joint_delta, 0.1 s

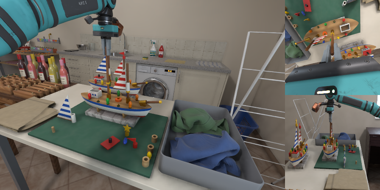R joints -6 23 50 0 106 6, 848 83 361, 0 0 -100, 0 100 0, 11. Base. Camera 276 -338 443, 86 33 -40, 38 -92 5

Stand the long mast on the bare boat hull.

R500497512500491500489
